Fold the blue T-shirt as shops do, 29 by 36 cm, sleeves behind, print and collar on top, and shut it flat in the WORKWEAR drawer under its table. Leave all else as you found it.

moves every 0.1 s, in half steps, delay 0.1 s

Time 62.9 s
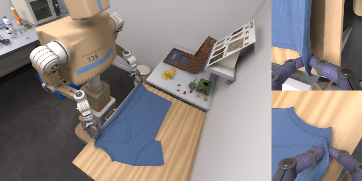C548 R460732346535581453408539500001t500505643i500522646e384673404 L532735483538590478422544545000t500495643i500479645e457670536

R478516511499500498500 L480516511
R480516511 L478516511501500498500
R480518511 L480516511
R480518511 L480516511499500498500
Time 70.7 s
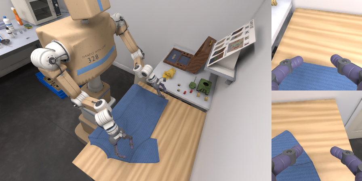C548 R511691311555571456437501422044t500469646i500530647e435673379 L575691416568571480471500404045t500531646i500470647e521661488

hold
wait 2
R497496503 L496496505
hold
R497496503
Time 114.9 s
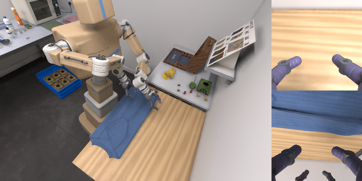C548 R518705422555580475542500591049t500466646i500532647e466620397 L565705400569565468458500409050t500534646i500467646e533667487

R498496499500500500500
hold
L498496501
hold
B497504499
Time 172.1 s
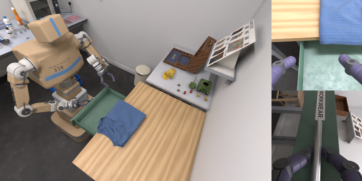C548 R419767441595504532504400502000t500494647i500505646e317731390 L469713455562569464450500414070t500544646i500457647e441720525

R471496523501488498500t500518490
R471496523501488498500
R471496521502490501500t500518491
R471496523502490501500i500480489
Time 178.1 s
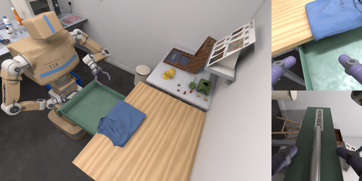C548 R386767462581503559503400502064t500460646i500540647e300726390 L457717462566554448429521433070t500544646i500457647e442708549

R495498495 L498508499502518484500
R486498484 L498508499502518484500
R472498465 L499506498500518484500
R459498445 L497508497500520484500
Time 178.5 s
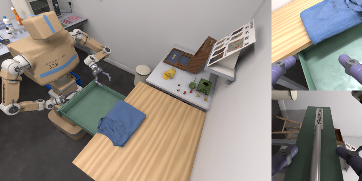C548 R385767459581504559503400502063t500460646i500540647e299725389 L457719461565548440424531443070t500544646i500457647e444706556

R455494436 L493508496502518484500e544412506
R463488446 L492508498503514488500e547392486
R471482455 L487510494502512492500e541370457
R474478460 L490514499502512494500e525356432
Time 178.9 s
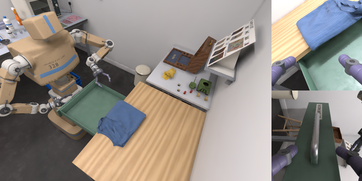C548 R377766447581504559503400502063t500460646i500539647e293718382 L457720459562542434422540452070t500544646i500457647e452687557

R475468462501502502500 L496516505503512490500e504364404
R477454465503504505500 L505512512505512489500e494440430
R480440468505506505500 L507510512504512486500e496526482
R489422472506508508500 L506508510502514484500e501552511
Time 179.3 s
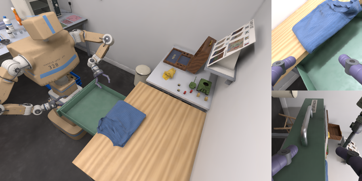C548 R372758439582505557506400501063t500460646i500539647e288710376 L456722459558539429421546460070t500544646i500457647e455663541

R496416476506508510500 L505514505503516482500e503550526
R504410476507510512500 L504510499503516482500e502536532
R518420478509512513500 L501516498502518484500e500532529
R542436474508512515500 L501516496502518484500e498530529
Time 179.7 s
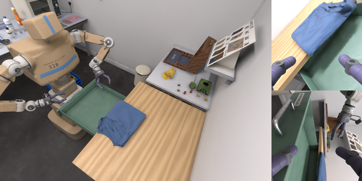C548 R372741433585510552515401496063t500460646i500539647e283696370 L457725459554534423423557471070t500544646i500457647e455672545

R562456469508512515500 L503518497502518484500e498524529
R575468467507510512500 L505518495502518484500e498522531
R579478468506510510500 L506518493502518484500e497520526
R582488466506508510500 L505518491502518484500e496520522
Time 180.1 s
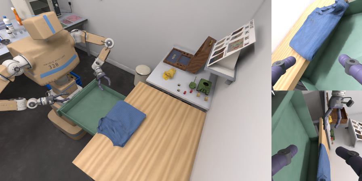C548 R386733426587516546524403489063t500460646i500539647e285691367 L458728457548529417427566481070t500544646i500457647e455677551

R582496466504508507500 L505520491502518484500e497518520
R581506470503506505500 L506520491502518484500e496520515
R582512475503504505500 L508518492502518484500e496516515
R583516477501502504500 L506518491502520484500e496514515
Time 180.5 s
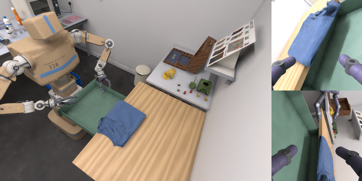C548 R403734420588519543528405485063t500460646i500539647e294696366 L460733454540526412434574492070t500544646i500457647e454682555

R583518477501502504500 L507518489502520484500e495518511
R581520478501504504500 L509516490502518484500e495516509
R581522478501504504500 L509516490502518484500e495518505
R581522478501504504500 L509514488502518484500e495516503
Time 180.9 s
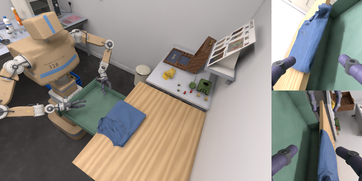C548 R421739415589521541530406483063t500460646i500539647e307703367 L461737452531524408443582502070t500544646i500457647e453686558

R579522476501504504500 L507514489502518484500e496516501
R580520474 L507512489502518484500e496514499
R578518472 L512514485502516484500e496512491
R579516470 L519518476504514486500e497512474
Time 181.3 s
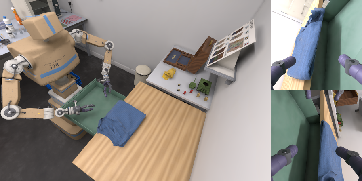C548 R439744410589522540532407482063t500460646i500539647e322708370 L463741449521523405453588510070t500544646i500457647e452689559

R572514472 L525522468503514488500
R558512477 L533522461501512490500
R543508481 L538520461501510490500
R529504485 L540516459503510490500
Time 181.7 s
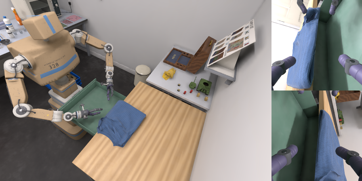C548 R453747405589523540532407482063t500460646i500539647e336709375 L470746442514522404462591516070t500544646i500457647e451692552

R517502490 L535508464503508490500
L515502481
hold
R497496503 L497496503500500500500
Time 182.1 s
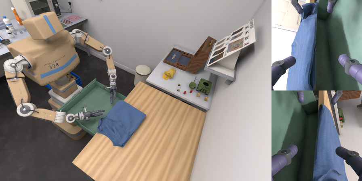C548 R457748403589523540532407482063t500460646i500539647e341709377 L476748436510523403467593519070t500544646i500457647e449695543

hold
L499496502
R507498496500502500500 L507496496501498498500
R524500488497506497500 L525496486500494494500
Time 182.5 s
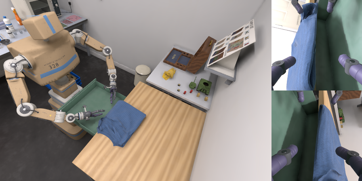C548 R457748403589523540532407482063t500460646i500539647e341709377 L476748436510523403467593519070t500544646i500457647e449695543

R539500479493508494500 L537498477498492491500
R544502475491510494500 L544500475496492491500
R542500476493508494500 L542498476498492491500
R532498482494508498500 L534496480500492494500
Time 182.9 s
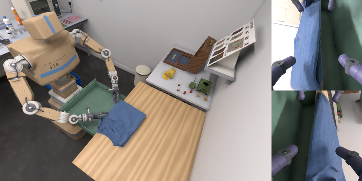C548 R465749398592521534528405484063t500460646i500539647e347709382 L484749431516521404472595516070t500544646i500457647e447698537

R527496485 L528496483501494498500
R525496484 L525496484
R525496486 L525494486
R520496489 L517494490
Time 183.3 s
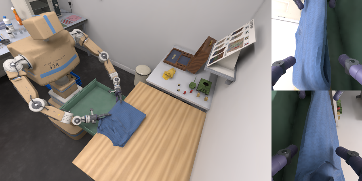C548 R472749395593521531527405485063t500460646i500539647e355707387 L491748427519521404473595515070t500544646i500457647e443702529

R510492492 L510492494e472512459
R501486498 L502488501e489502480
R495484503 L495484503e508492502
R490482506500500500500 L490480506e520484518
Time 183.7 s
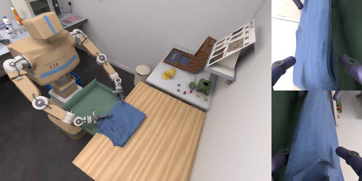C548 R474748393593521531527405485063t500460646i500539647e360705390 L494747426519521404473595516070t500544646i500457647e438704522

R490480508501498498500 L487478509498502499500
R490474506501496498500 L489472509498504499500
R491472504502494499500 L492470506500506500500
R493468502502494499500 L495466505499506502500
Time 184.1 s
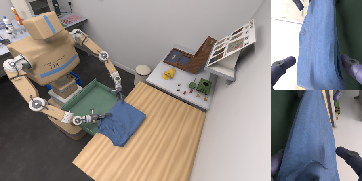C548 R473744394592520533526405485063t500460646i500539647e357705386 L492744427518521404473595515070t500544646i500457647e443699527

R496474501 L495472503498506501500
R498484501500498500500 L497482503
R497492503500498500500
hold
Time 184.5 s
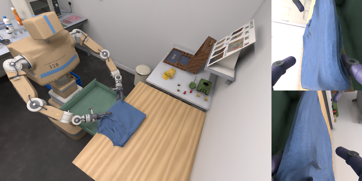C548 R473741394591520535527405485063t500460646i500539647e356703384 L492740427515520403473595515070t500544646i500457647e446696529

hold
L495496503
R498496501
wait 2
R495490503t500505500i500495500 L497490503502500501500t500495501i500505500
R495486503501498502500t500512500i500488500 L497486503501502502500
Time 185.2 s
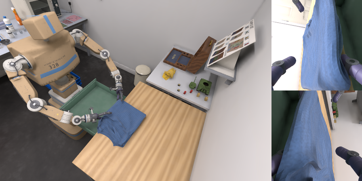C548 R473741394591520536527405485063t500460646i500539647e356703384 L492740427515520403473595515070t500544646i500457647e446696529

R496484501503498503500t500512500i500488500 L497482503t500495500i500505500
R498486501503498503500t500513500i500487500 L498484501501502502500t500495500i500505500
R500488500501498502500t500504499i500494499 L498488499501502502500t500495500i500505500
R501492498501498502500t500515495i500479493 L500492500501502504500t500495500i500505500
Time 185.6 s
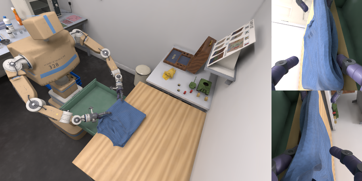C548 R473738394590521537528406483038t500473646i500527647e356702383 L492738427513521403472594516059t500538646i500463647e447694530

R502494499501498502500t500505499i500494498 L502496501t500495500i500505500
R502498499503498503500t500515495i500479492 L504498499501500502500t500495500i500505500
R502500501t500497502i500505503 L502500499501502502500t500495500i500505500
R498500501501500502500t500502500i500497500 L501500498501502504500t500495500i500505500
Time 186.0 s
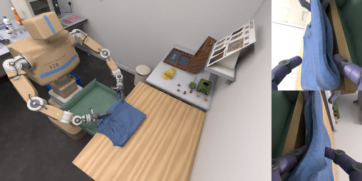C548 R474738393589522539531406483014t500483644i500514643e359700384 L493737426512522403469594517047t500532646i500468647e446694529

R495502503501500502500t500507498i500490497 L498500501t500494500i500505500
R495502503503498503500t500508498i500490497 L495500503501502502500t500494500i500505500
R495502505t500504499i500496499 L495502505503502503500t500494500i500505500
R495500505501498502500t500501501i500499501 L493502504t500494500i500505500
